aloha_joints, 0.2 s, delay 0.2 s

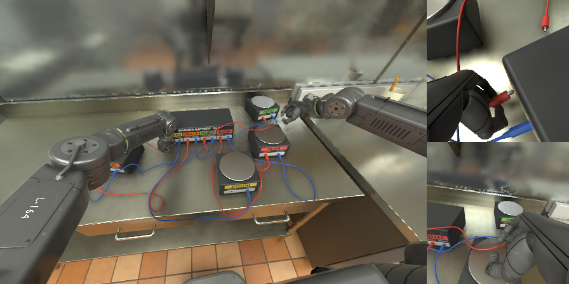R joints 100 81 -102 104 82 -39 58, 561 -358 210, 20 50 -84, 94 -34 2, 9, tips 14 24 91, 15 55 92, 5 37 63, -8 34 55, -18 33 49. L joints 83 7 -110 44 84 -68 142, 674 92 19, 27 -44 -86, 4 -88 46, 0, tips 14 -31 89, 16 -48 91, 5 -38 54, -8 -36 48, -18 -35 44. Torso joints 794. Base. Head -10 45. Camera 135 -16 566, 69 -12 -71, -17 -98 0
[1.445, 0.128, -1.913, 0.765, 1.461, -1.193, 2.481, 0.00, 0.014, -0.031, 0.089, 0.016, -0.048, 0.091, 0.005, -0.038, 0.054, -0.008, -0.036, 0.048, -0.018, -0.035, 0.044, 1.744, 1.408, -1.772, 1.812, 1.430, -0.689, 1.014, 0.11, 0.014, 0.024, 0.091, 0.015, 0.055, 0.092, 0.005, 0.037, 0.063, -0.008, 0.034, 0.055, -0.018, 0.033, 0.049, 0.794, 0.000, 0.000, 0.000, -0.175, 0.784]

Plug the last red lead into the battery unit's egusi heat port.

[1.438, 0.107, -1.907, 0.719, 1.464, -1.192, 2.457, 0.00, 0.016, -0.038, 0.087, 0.017, -0.042, 0.088, 0.006, -0.038, 0.054, -0.008, -0.035, 0.048, -0.018, -0.035, 0.043, 1.744, 1.407, -1.772, 1.811, 1.430, -0.689, 1.015, 0.11, 0.015, 0.024, 0.090, 0.014, 0.054, 0.092, 0.005, 0.037, 0.063, -0.008, 0.034, 0.055, -0.018, 0.034, 0.049, 0.794, 0.000, 0.000, 0.000, -0.175, 0.784]
